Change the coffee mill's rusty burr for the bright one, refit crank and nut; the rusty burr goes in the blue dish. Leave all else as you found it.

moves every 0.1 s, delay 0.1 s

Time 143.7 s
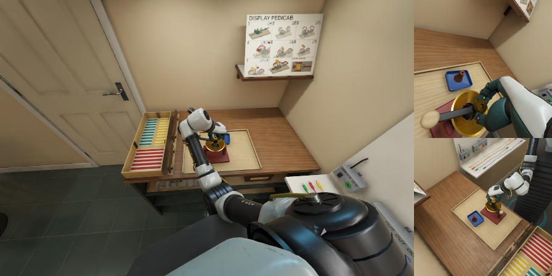C548 R510638375500600501585500553024t513527624i524565625m506566625r491541557l478540552e509620291

R500498498500465500500
R500498498500450499500
R500498498500444499500m500501500r500500502l500500502
R500498499500442500500t501499500i500501500m500501500r500501505
R500498499500442500500m500501500l501499505
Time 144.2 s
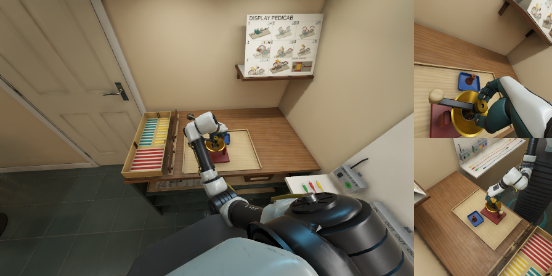C548 R510638375500600500547500588030t514524624i524569625m506569625r490540558l478540553e516625284

R500498499501442500500r500500503
R499498499501443500500r500500502l501499504
R499498499500444500500m500501500r500500502
R499498499499445500500r500500502
R499498499499445501500r500500502
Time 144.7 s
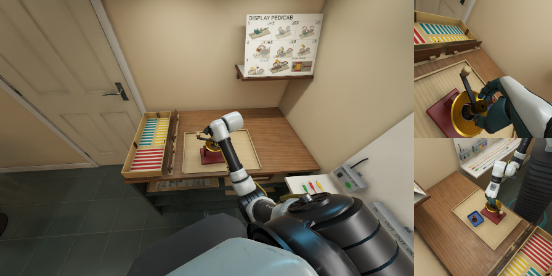C548 R510638375501600501445500583031t515523624i524570625m506570625r490541564l479539559e547625290

R500498499499444501500
R500499499499442501500t500505500i500496500m500496500
R500498500499442500500
R499498500500445500500i500496500m500496500
R499497499500463501500t500501500i499500500m501500500
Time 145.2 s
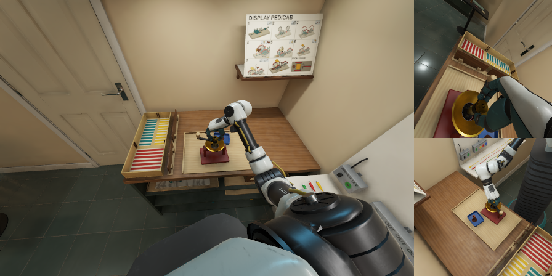C548 R510638375501600500401501512026t515527624i524567625m506567625r490541566l479539559e554616303

Rt501509498i499497499m500497499r500500499l500500499
Rt502517495i499493498m500494498r500500497l500500497
Rt501515496i499494499m499495498l501500497
Rt501514496i499494499m500495498r500500497
R499498499500504500500t503524492i498489497m499490496r500500497l501501498
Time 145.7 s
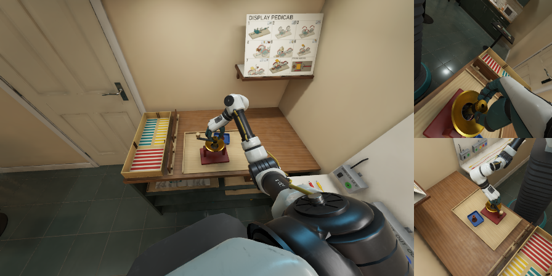C548 R510638375499600500402500480022t515529624i524565625m506566625r490541563l479539557e550612309

R499498499500512500500t505536484i498482494m499484493l500500498
R499498499500526499500t505537482i498482493m499483492r500500497l500500498
R499498499500542499500t505539480i497480492m500482491l500500498
R499498499500554500500r500501497l500501498
R499498499501558500500t506541478i496479491m500481491l500501498
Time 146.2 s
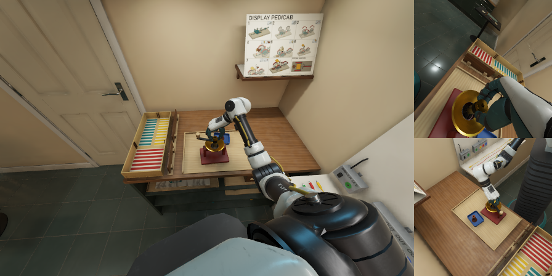C548 R510638375501600500401501511019t515530624i524564625m505565624r490540560l479539554e554615303

R499498499501558500500t506540479r500501498
R499498500500557500500t505538481i498480492m499482492r499501498l500501499
R499498500500556500500t504535484i498481493m499484493l500501499
R499498500500556500500t503533484i498483493m500485493r499501499
R499498500500556499500t503531486i497485494m500487494r500501499l500501499
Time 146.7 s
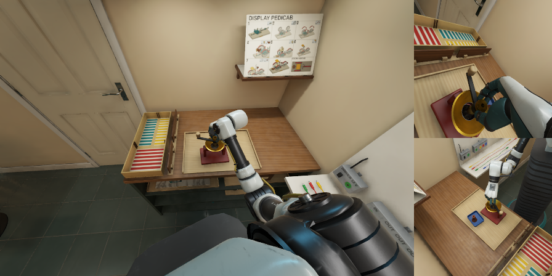C548 R510638375499600500453500589019t516530624i524564625m505564624r490542556l478541552e543627288

R499498500500557499500t503530487
R499498500499558499500t503532486
R500498500499558499500t503533485i497484494m500486494
R500498500499558499500t504535484i497483494m500485493
R501498499500558499500
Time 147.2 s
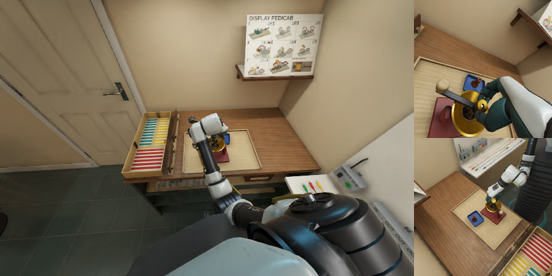C548 R510638375498600500546501589020t514530624i524564624m506565624r490543556l478542551e517625284

R501498499500551499500
R502497498499531498500t512535484m499482492
hold
Rt516534485m499484493
Rt517533485
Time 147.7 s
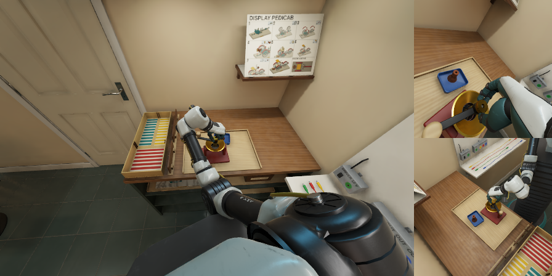C548 R510638375500600501591499542018t506531623i524563624m507565624r490543556l478542551e509618292

Rt515528489i497487496m499487495
R501497499499498500500t504513496i499494498m500494498
R500496499499494500500t496500499i500501500m501500500
R500496499499479500500t496498500i500503500m500502500
R500496498500461500500t497497499i500505500m500505500
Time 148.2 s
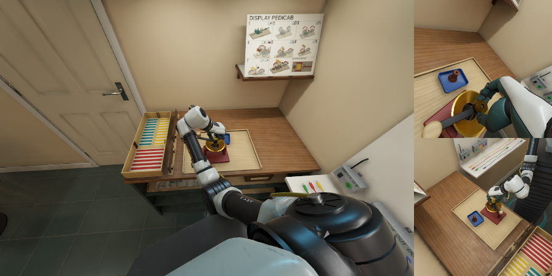C548 R510638375500600501589500545021t509528623i524564624m507565624r490543556l478542551e509619292

R500498498500449500500
R500499498500446500500t508501501i500499501m500498501r500498507l501498506
R499499499500446500500t508499502r500497510l501497509
R499498499500448500500t507498502r500498509
R499498499500467500500t503504500i499498500
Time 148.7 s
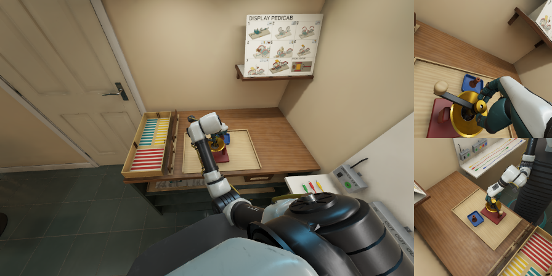C548 R510637376500600500532500595026t512526624i524567625m507567625r490540562l479540556e519626284

R499498499500494500500t503524493i498489497m499490496r500501499l500500499
R498500498500518500500t505539483i497481493m499482491r500500497l501500497
R498499499500532500500t505540481i497479492m499482491r500500497
R499499499500539500500t507542479i497478491m499480490r500500497l501501497
R499499499500542500500t511543477i496477490m498478489r500500497
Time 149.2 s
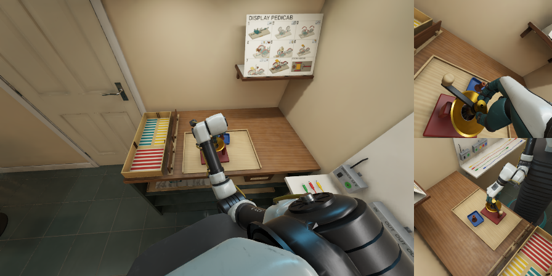C548 R510637375500600500525500597020t511530623i524564625m507565625r490540563l479539557e520627283

R500500499500542500500t514540480i496480492m497479490l500500498
R499500499500541500500t516535484i497483494m496482492r500500497l500500498
R499499498500530499500t519529488i498486495m496485494l500500498
Rt521524491i497489496m498489495r500501497l500501498
Rt521518494i497492497m498491496l500501498
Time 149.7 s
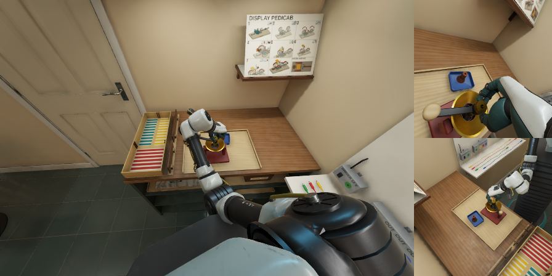C548 R510637376500600501578499562016t504532622i525562625m507564625r490540559l479540553e510621289

Rt520514497i497493498m499492497
Rt517515496i497489497m500497499r500501499l500501499
R497499503500499501500t509510498i498492498m500499500
R498499503500495500500t497503499i500498499m500500499r500500501l500500501
R498499502500493500500t494500499i501501500m500502500r500499501l500499501
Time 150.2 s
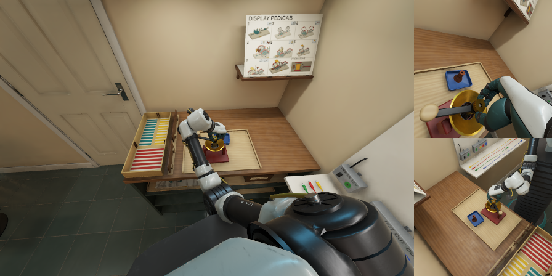C548 R510637375500600501580499560019t514530624i524566626m505561623r490542557l478541551e509621289

Rt496498499i501503500m500504500
Rt499493500i500507500m500508501r500500501l500499501
Rt503491500i500508500m501511501r500499503l500500503
R500493499500498500500t505493501i499504500m501510501r500500506l500500503
R500479498500493500500t505497501m501504501
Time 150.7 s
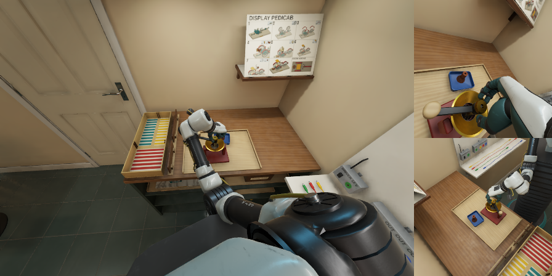C548 R510638376500600500576500565033t509523623i524572625m505569624r490540559l478540553e510621288

R502467497500489500500l500500502
R506461496500484500500r500500502
R511465494500482500500r500500502l500500502
R515471493500480500500
R518478492500480500500l501499503
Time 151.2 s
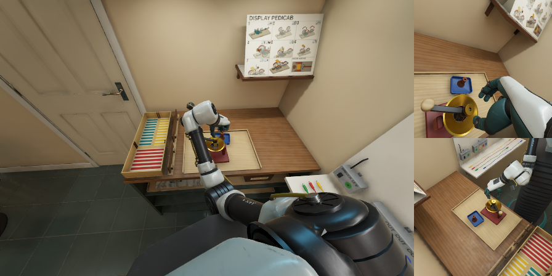C548 R513624375500600500562500579039t514520624i524573625m506574625r490540565l478540557e512621291

R519480491500479500500
R520480491500479500500
R520479491500479500500
R518481491500481500500
R514484492500485500500
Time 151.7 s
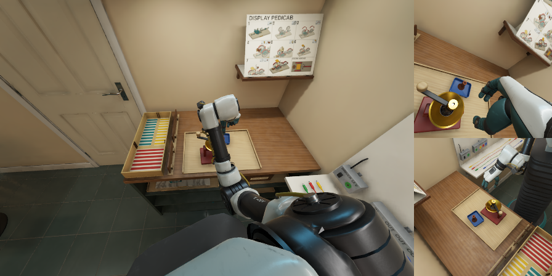C548 R522614371500600500530500595039t514520624i524573625m506574625r490540566l479539560e527623294

R509488494500489500500
hold
hold
hold
hold
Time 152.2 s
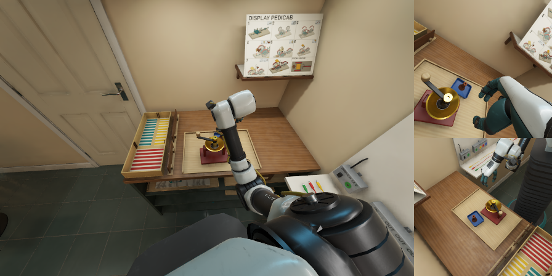C548 R526610369500600500514500599039t514520624i524573625m506574625r490540566l479539560e538622296

hold
R500498499
hold
hold
hold
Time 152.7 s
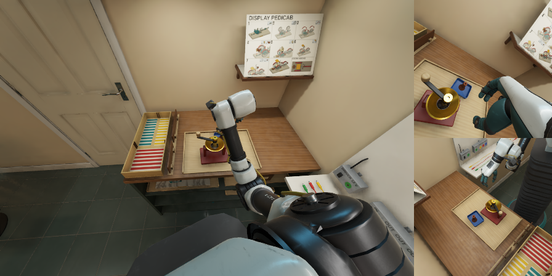C548 R526610369500600500515500599039t514520624i524573625m506574625r490540566l479539560e539622297

hold
hold
hold
hold
hold
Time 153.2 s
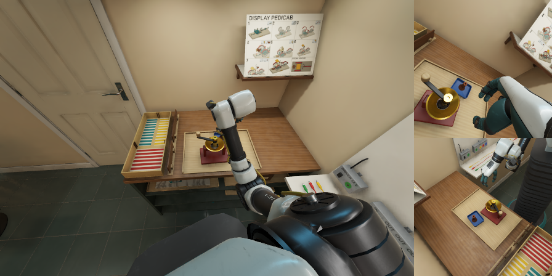C548 R526610369500600500515500599039t514520624i524573625m506574625r490540566l479539560e539622297

hold
hold
hold
hold
hold
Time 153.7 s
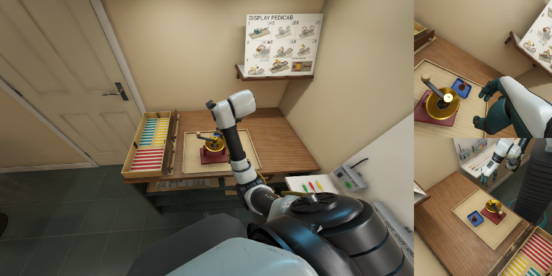C548 R526610369500600500515500599039t514520624i524573625m506574625r490540566l479539560e539622297

done
